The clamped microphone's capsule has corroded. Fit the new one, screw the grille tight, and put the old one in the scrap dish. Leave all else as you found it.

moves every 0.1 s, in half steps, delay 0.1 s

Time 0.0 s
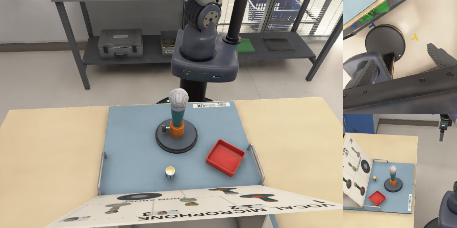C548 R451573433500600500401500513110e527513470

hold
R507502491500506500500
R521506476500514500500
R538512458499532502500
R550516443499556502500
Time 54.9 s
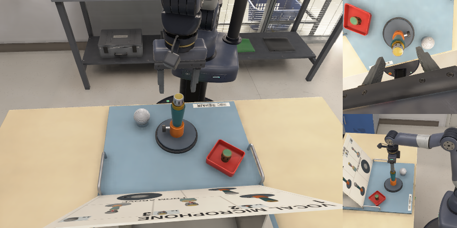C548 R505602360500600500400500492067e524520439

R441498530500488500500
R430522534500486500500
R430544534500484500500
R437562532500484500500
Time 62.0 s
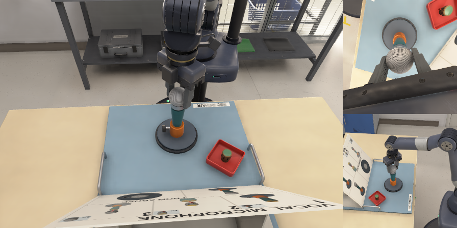C548 R506611359500600500567500426050e524521436

R499504502501586498500
R499504502501602498500
R499504502500608500500
R499502502500610500500
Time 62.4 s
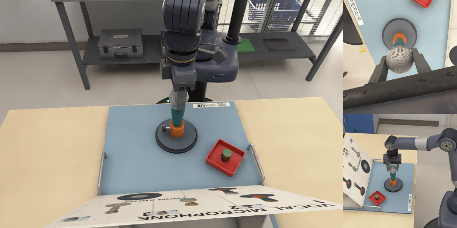C548 R506611359500600500506500400050e524521436

R499502502500610500500
R499502502500610500500
R499502502500612500500
R499502502498612499500
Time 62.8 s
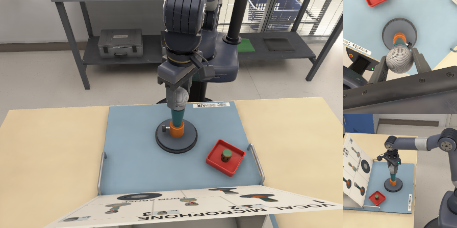C548 R506611359500600500438500422050e524521436

R499502502498608499500
R499502502500612500500
R499502502501610498500
R499502502500610497500
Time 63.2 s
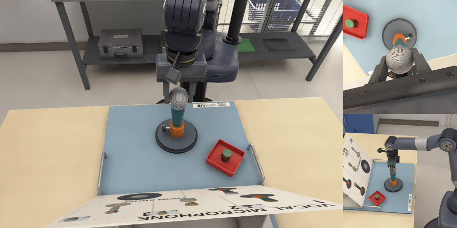C548 R506611359500600500400500505050e524521436

R499502502498610499500
R499502502498612499500
R499502502500612497500
R499502502500612497500
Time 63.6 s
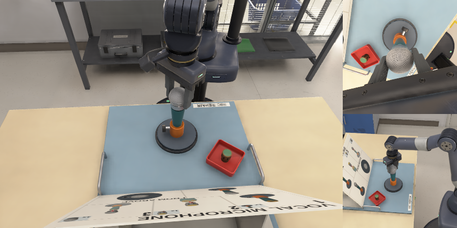C548 R506611359499600500428500570050e524521436

R499502502498608499500
R499502502500610500500
R499502502500612500500
R499502502497612500500
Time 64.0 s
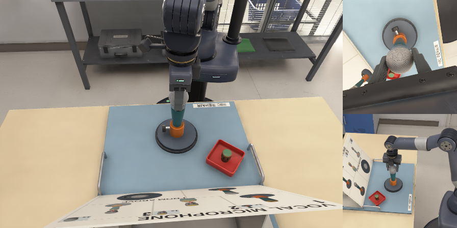C548 R506611359500600501513499599050e524521436

R499502502500612500500
R499502502500608500500
R499502502500594500500
R499502502500572500500
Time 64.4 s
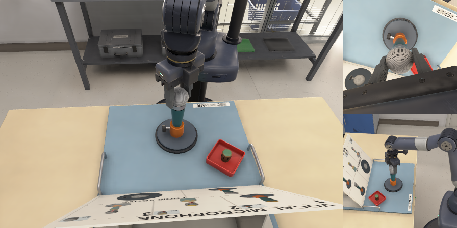C548 R506611359500600500581500558050e524521436

R499502502500542500500
R499502502500516500500
hold
hold
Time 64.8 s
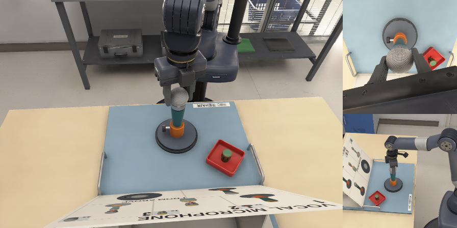C548 R506611359500600500594500535050e524521436

R499502502500500500515
R499502502500500500510
hold
hold
R499498502500496500500
